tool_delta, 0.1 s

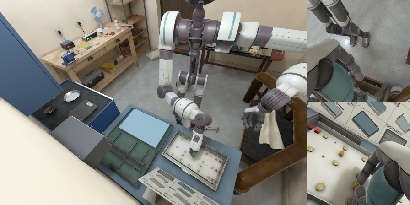R 189 977 385, 0 100 -6, -60 -5 -80, 0, tips 24 45 133, 27 69 135, 9 54 85. L 531 788 452, 7 89 -45, 28 -45 -84, 25, tips 22 -36 153, 30 -81 154, 6 -81 155. Base. Camera 992, -8 74 67, 99 10 0

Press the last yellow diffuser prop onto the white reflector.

R500500507500500500500t501503499i500497499m500500500 L500500500500500500499t500500500i500500500m500500500 B500500500
